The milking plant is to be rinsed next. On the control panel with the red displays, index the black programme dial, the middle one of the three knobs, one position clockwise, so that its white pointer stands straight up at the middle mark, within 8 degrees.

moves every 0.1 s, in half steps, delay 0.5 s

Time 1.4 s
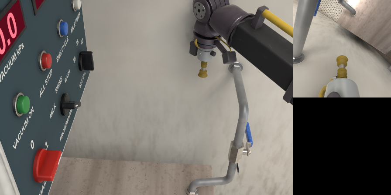C539 R536639444500600500425500433040e550595424

hold
R495492489503496508500
R484482476508492519500
R474470455513488529500
R466462440517486534500
R461458432516486536500
R459462427516486536500
R459466427516484536500
R461468426516484536500
R459468425516486536500
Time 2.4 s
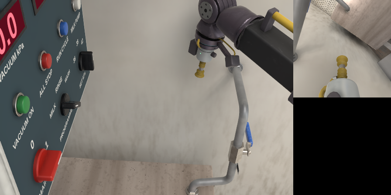C539 R531633436483598508431493428040e554591413

R459470425516486536500
R458472423516484538500
R460474423516484538500
R458476423516484536500
R458476423516484536500
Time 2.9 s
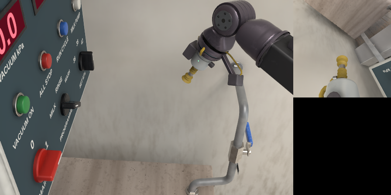C539 R521625418453586517444486418040e560590392

R456476423516484536500
R455478425516486538500
R453478425516486538500
R451480427516484536500
R449482428516484536500
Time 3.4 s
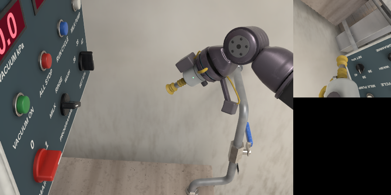C539 R510618399426564520461484409040e563594373

R445482430516484536500
R446482436516484536500
R447484444516484536500
R452488457517486534500
R461492472515488532500
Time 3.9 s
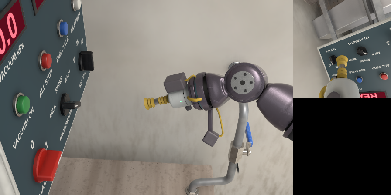C539 R497613380408535517478488403040e561601358

R475496485510490521500
R488498495505494511500
hold
hold
R498500502
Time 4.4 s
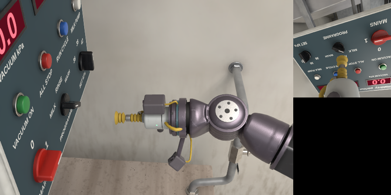C539 R485609368400505508492498400040e554610352

R475502505
R453504509
R437504508
R435502505
R443500502
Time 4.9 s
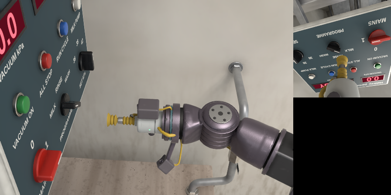C539 R483609367400500506494500400040e553612352

R454500501
R468496503
R479494506
R489490505
R498486502
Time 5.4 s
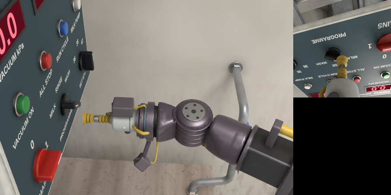C539 R469610369400500505495500400040e539612355

R500482502
R500480504
R499480506
R501482508
R501486510
